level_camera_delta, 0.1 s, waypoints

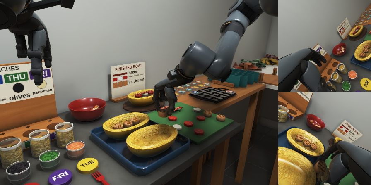R 88 276 661, -1 100 2, -56 -2 83, 18, tips 16 22 123, 25 68 125, 6 45 64, -14 42 57. L -215 93 446, -6 98 16, 29 17 -94, 75, tips 17 -1 124, 28 -93 125, 6 -92 125, -13 -40 66. Base. Camera 392, 0 31 95, 100 -1 0

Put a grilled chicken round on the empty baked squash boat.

R453500439500496500486t501508498i499492498m500500500r500500500 L500500500500500499499t500500500i500500500m500500500r500500500 B500500500
